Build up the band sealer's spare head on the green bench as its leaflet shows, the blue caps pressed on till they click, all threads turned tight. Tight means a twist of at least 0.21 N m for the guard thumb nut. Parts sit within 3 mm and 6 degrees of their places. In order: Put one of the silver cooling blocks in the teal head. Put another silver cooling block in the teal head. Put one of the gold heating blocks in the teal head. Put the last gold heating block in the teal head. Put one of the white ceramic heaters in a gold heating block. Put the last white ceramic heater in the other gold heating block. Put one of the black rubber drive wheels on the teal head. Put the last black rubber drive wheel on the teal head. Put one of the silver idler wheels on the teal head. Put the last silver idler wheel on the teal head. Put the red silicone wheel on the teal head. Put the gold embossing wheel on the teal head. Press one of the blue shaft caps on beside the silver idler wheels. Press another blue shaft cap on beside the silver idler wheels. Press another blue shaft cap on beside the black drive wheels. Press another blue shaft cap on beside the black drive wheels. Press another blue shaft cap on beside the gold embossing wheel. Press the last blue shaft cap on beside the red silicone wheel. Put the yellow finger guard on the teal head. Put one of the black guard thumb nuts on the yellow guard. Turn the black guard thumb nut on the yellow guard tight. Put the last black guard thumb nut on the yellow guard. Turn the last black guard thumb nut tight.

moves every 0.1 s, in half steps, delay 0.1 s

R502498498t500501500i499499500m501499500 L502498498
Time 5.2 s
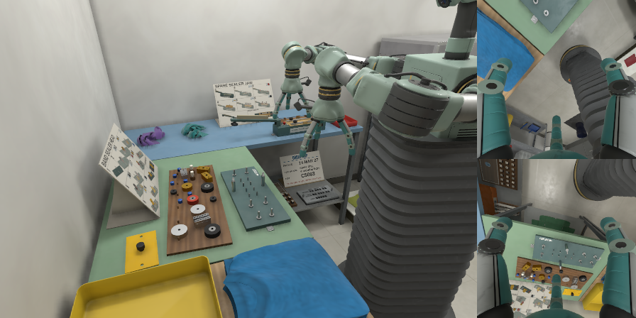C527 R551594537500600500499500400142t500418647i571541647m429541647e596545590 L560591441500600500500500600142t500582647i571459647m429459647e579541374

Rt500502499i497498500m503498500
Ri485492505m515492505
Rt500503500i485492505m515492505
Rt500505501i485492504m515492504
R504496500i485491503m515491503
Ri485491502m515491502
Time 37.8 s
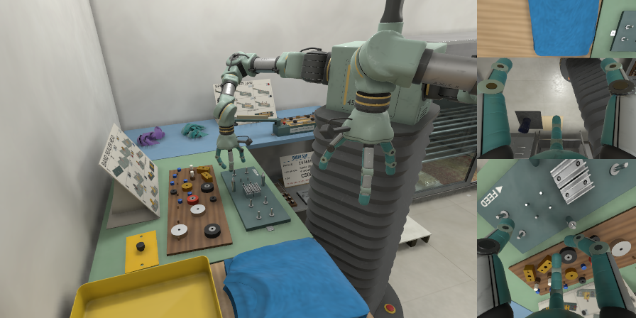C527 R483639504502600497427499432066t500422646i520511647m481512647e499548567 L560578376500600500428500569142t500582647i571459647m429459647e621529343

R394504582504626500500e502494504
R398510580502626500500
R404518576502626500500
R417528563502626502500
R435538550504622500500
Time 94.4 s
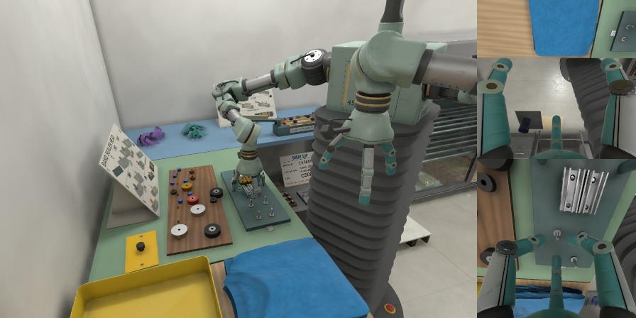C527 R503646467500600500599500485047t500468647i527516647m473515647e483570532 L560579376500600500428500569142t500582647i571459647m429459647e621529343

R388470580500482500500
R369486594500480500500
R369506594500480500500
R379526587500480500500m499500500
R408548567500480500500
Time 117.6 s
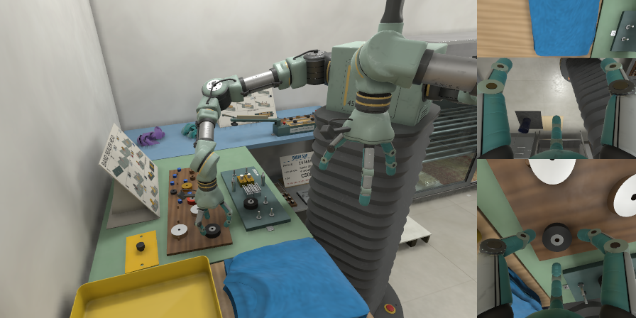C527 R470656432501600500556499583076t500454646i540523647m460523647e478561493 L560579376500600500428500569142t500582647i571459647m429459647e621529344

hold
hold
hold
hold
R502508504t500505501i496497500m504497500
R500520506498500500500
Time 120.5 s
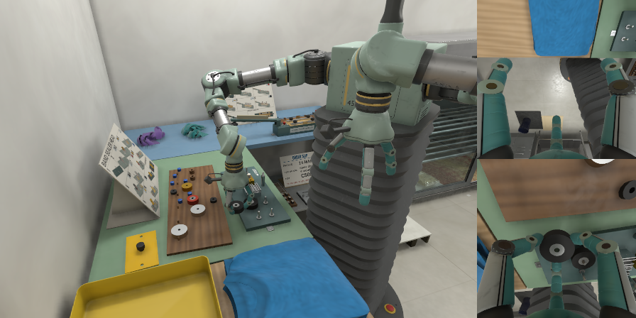C527 R490650449499600499542501591048t500468646i528516647m473516646e476556510 L560579376500600500428500569142t500582647i571459647m429459647e621529343

R625488593502458498500
R605502578502460498500
R575512554500468498500
R546520533500478498500
R523518517
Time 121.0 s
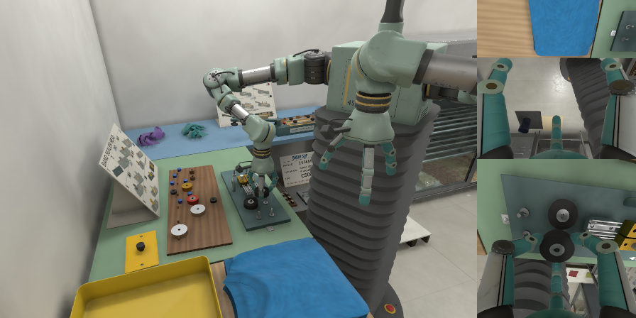C527 R516648468500600500512500599048t500468646i528516646m473516646e477556517 L560579376500600500428500569142t500582647i571459647m429459647e621529343

R510514507
R506510502
R504506500
R502504500
hold
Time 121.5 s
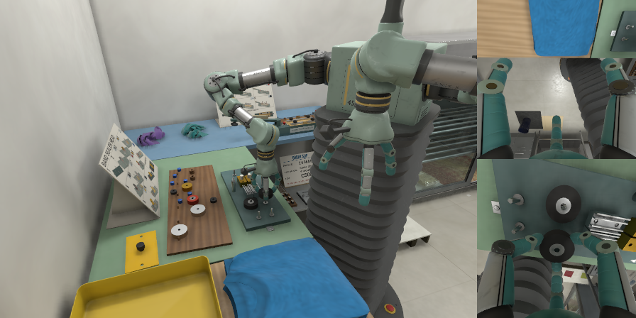C527 R519651470501600500507500600048t500468646i528516646m473516646e478559517 L560579376500600500428500569142t500582647i571459647m429459647e621529344

hold
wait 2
R502498500
R502500498
R502502498
R502506500i485493495m513491495
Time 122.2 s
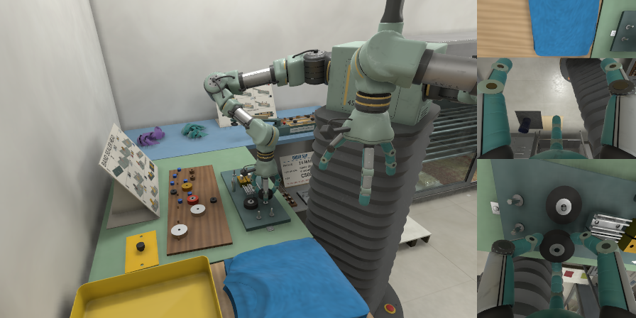C527 R518652470501600500507500600048t500468646i528516646m473516646e478559517 L560579376500600500428500569142t500582647i571459647m429459647e621529343

R502506500
R502508502
R502508500
R502510502
R502512500
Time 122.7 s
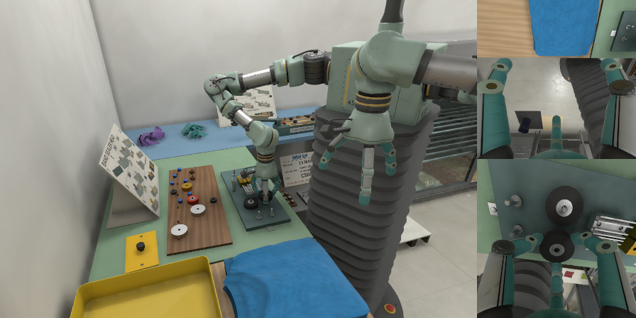C527 R518653470501600500507500600048t500468646i528516647m473516646e478561517 L560579376500600500428500569142t500582647i571459647m429459647e621529343

R502512500
R502514500e499504488
R502512502
R502512502
R502512502
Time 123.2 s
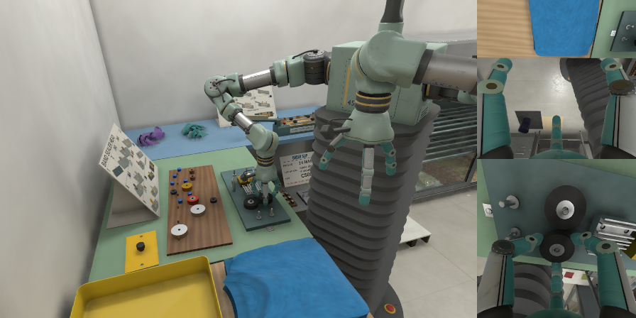C527 R518657470501600500507500600048t500468646i528516647m473516646e478562515 L560579376500600500428500569142t500582647i571459647m429459647e621529343

R502512500
R502510500
R502506500
hold
hold
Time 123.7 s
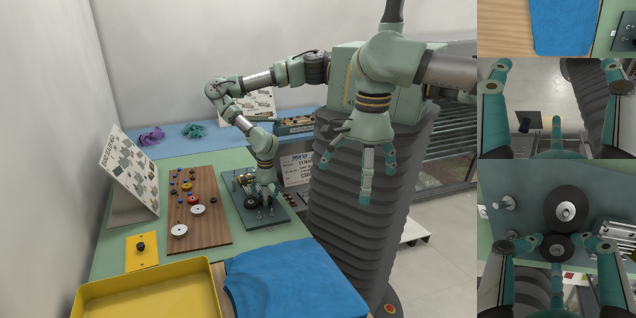C527 R518659470501600500507500600048t500468646i528517646m472516646e478564515 L560579376500600500428500569142t500582647i571459647m429459647e621529343

hold
R502496502t500506499i493496498m507496498
R502492502t500499500i500500501m501500500
R502482502t500498500i501501500m499501500
R500472500t500497500i502501500m498501500
R480462497t500497500i503502500m497502500
R454458493t500493500i507504500m493504500
R415460489500502502500t500489500i510505500m490506500
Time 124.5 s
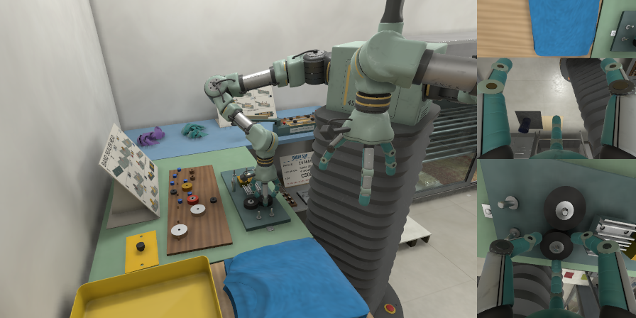C527 R517656470501600500507500600054t500465647i530518647m469517647e478561516 L560579376500600500428500569142t500582647i571459647m429459647e621529343

R383464483t500491500
R357470480500504502500m495503500
R342476477500506500500e499458516
R336484477500508500500e496466498
R332490477500508500500
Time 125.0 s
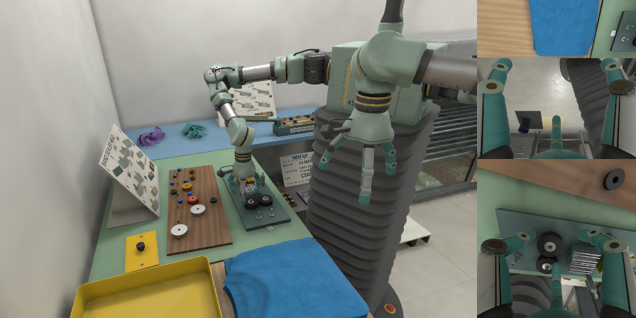C527 R495650467500600500509500600075t500454647i539523647m460523647e478552523 L560579376500600500428500569142t500582647i571459647m429459647e621529343

R339500479500506502500
R347504479500506502500
R369512481500506502500
R395522486500506502500
R429526492
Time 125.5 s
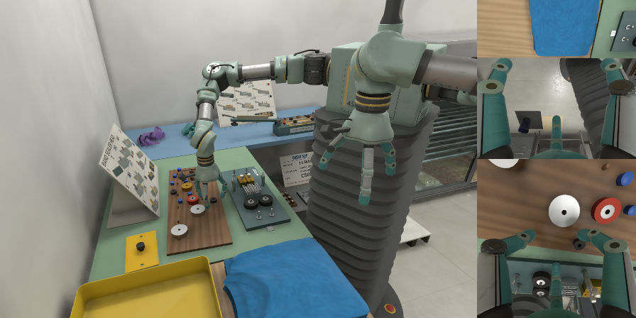C527 R463650462500600500514499599075t500454647i539523647m460523647e477550518 L559579376500600500428500569142t500582647i571459647m429459647e621529344

R460524494
R482520497
R496514500
R502508500
R502504500
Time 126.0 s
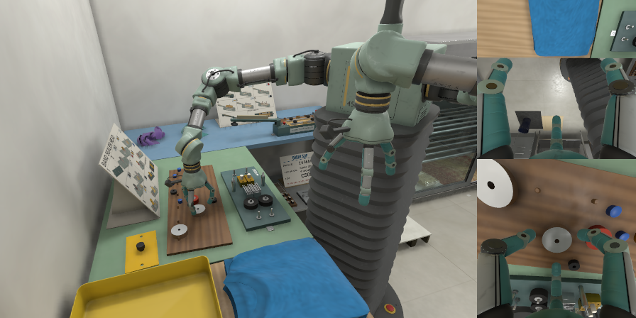C527 R453656461500600501515499599075t500454647i539523647m460523647e476554513 L560579376500600500428500569142t500582647i571459647m429459647e621529344

R502502500
hold
hold
hold
hold
hold
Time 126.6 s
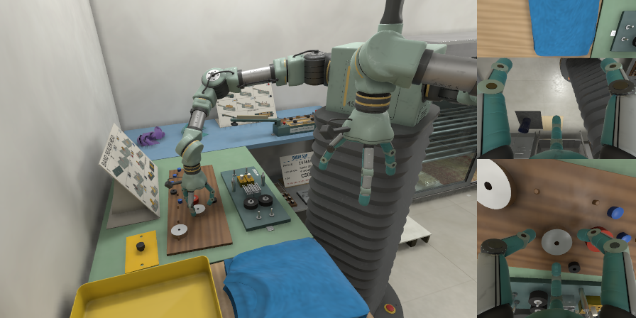C527 R453657461500600500515500599075t500454647i539523647m460523647e476555513 L560579376500600500428500569142t500582647i571459647m429459647e621529344

R506496500
hold
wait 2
R504508502500502500500t500504500i496498500m504498500
R504520502498502500500t500505500i496497500m505498500
R504528502t500505500i496497500m505498500
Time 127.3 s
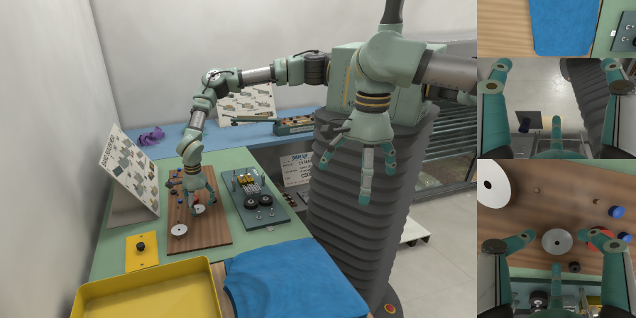C527 R453657461500600500516500599072t500456647i538522647m461522647e476555513 L560579376500600500428500569142t500582647i571459647m429459647e621529344

R502524502t500505500i495497500m505497500
R502516502t500505500i495497500m505497500
Rt500505500i495497500m505497500
R504500500t500505500i495497500m505497500
Rt500505500i495497500m505497500
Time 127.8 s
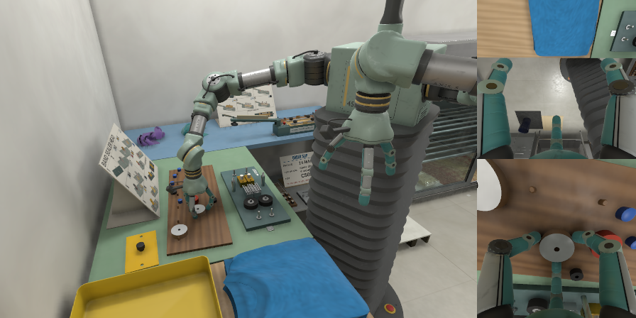C527 R453662461500600500516500599058t500463647i532518647m468519647e477558512 L559579376500600500428500569142t500582647i571459647m429459647e621529344

Rt500505500i499500500m505497500
Rt500506500m505497500
Rt500503499i495497498m504498498
Rt500506497i488493496m508495496
R502494502t500510496i483490494m513491494
R504484504t500512496m514491494
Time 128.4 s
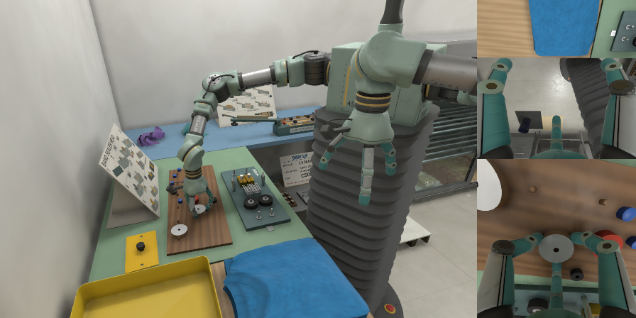C527 R453662461500600500516500599049t500467646i529516646m472516646e477558512 L560579376500600500428500569142t500582647i571459647m429459647e621529344

R509472512500502500500
R522460535500504500500i486492495m515493495
R536452564500510500500
R556448601500522500500
R569446626500536500500
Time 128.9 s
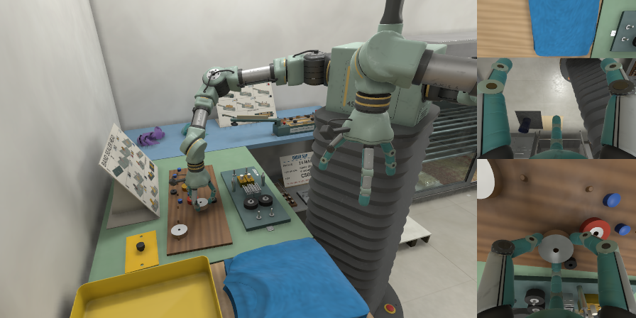C527 R456656467500600500519500598048t500468646i528516646m473516646e477555518 L559579376500600500428500569142t500582647i571459647m429459647e621529344

R578450644500546500500
R583458650500550500500
R585464651500552500500
R585468651502554498500
R585474649502554498500
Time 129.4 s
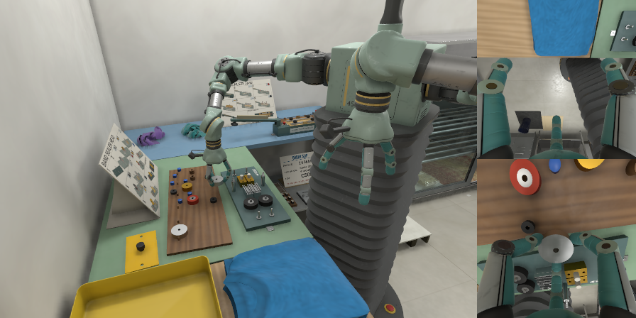C527 R471648496499600499549501587048t500468646i528516646m473516646e486549549 L560578376500600500428500569142t500582647i571459647m429459647e621529344

R580482644502554498500
R571494628500552500500
R560506605500548500500
R542514572500538500500e544488540
R526520543502524500500e515490513
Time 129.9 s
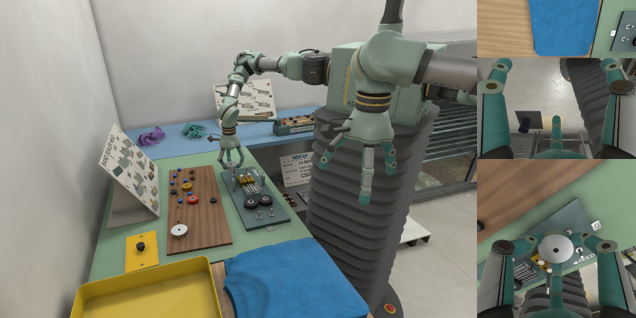C527 R485647522500600500576501565048t500468646i528516646m473516646e506547574 L560578376500600500428500569142t500582647i571459647m429459647e622529344

R513516521e496494496
R507514510502506500500e487494491
R504510504
R504506500
hold
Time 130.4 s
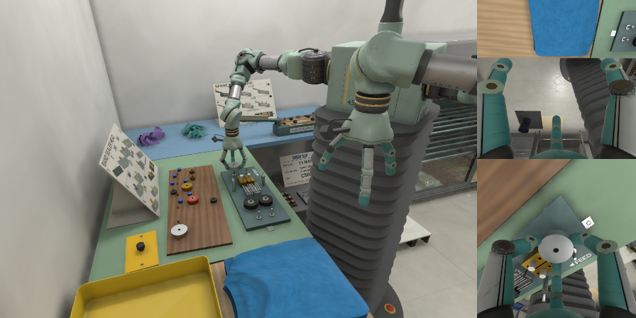C527 R487650526500600501581500558048t500468646i528516646m473516646e508546576 L559579376500600500428500569142t500582647i571459647m429459647e621529343

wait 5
R502496500
hold
hold
R500498502
R500498504
R500500506
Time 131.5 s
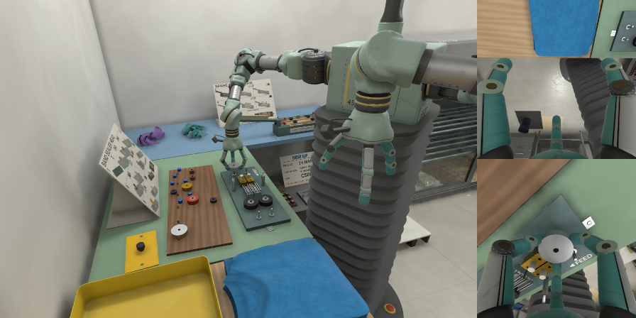C527 R487651526500600501581500558048t500468646i528516646m473516646e507546575 L560579376500600500428500569142t500582647i571459647m429459647e621529343

R502502506
R502506504
R502506502
R502508500
R502506500
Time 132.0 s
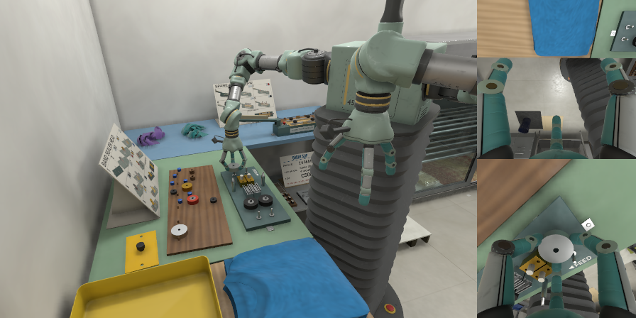C527 R486652527500600501581500558048t500468646i528516646m473516646e507546575 L560579376500600500428500569142t500582647i571459647m429459647e621529343

R504508500
R502510500
R502512500
R502512500
R502512500
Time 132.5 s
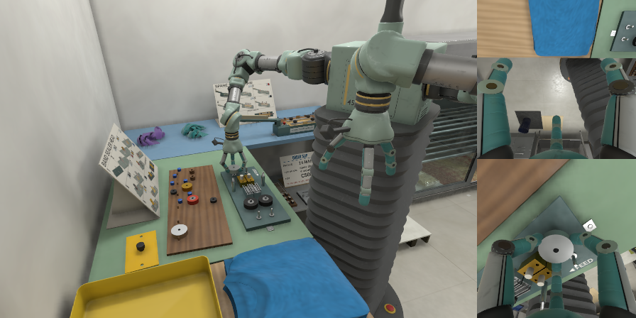C527 R487655527500600501581500558048t500468646i528516646m472516646e505546573 L560579376500600500428500569142t500582647i571459647m429459647e621529343

R502512500
R502512500
R502512500
R502512500
R502510500
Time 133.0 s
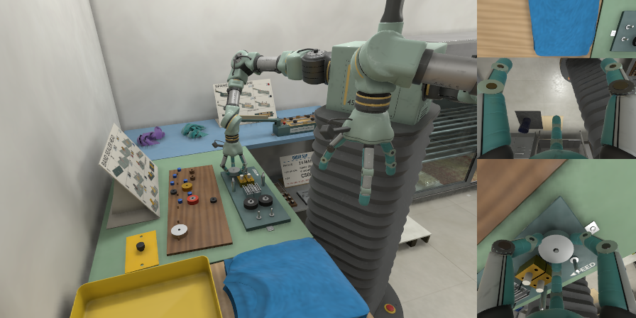C527 R487658527500600501581500558048t500468646i528516646m472516646e503547571 L560579376500600500428500569142t500582647i571459647m429459647e621529343

R502508500
hold
hold
hold
hold
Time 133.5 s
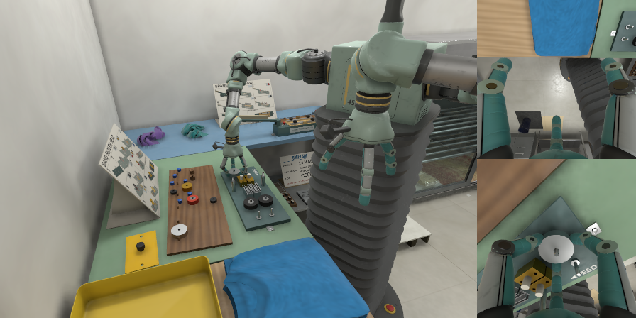C527 R486659526500600501581500558048t500468646i528516646m472516646e502548570 L560579376500600500428500569142t500582647i571459647m429459647e621529343

R502498500t500508498i489493497m511494497
R502492500t500503499i496498499m504498499
R502480500t500499500i501500500m499500500
R500464498t500498500i502501500m498501500
R497438490t500497500i503501500m498501500
R491420476t500496500i503502500m497502500
R477420443500504500500t500488500i510506500m490506500
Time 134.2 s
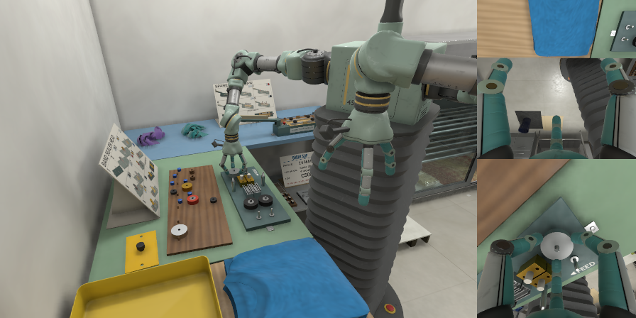C527 R486655526500600501581500558053t500466646i530517647m470518647e504546573 L559579376500600500428500569142t500582647i571459647m429459647e621529343

R459430406500506500500i509505500m491505500
R439448371500508500500
R427464350500510500500
R423476340500512500500
R423482334498512500500
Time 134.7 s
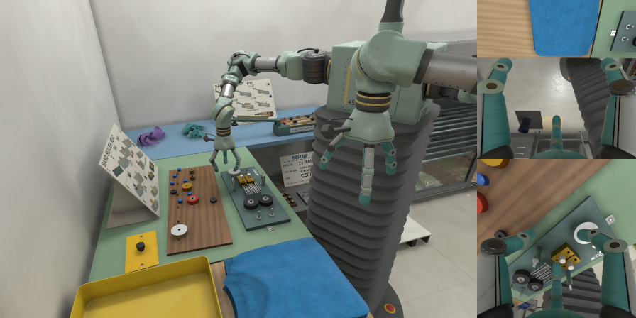C527 R477643508500600500584500555074t500455646i539523647m461523647e497547565 L560579376500600500428500569142t500582647i571459647m429459647e621529343

R425488334498512500500
R425492334498512500500
R425496334500512500500
R423498334500512502500
R422502332500512502500
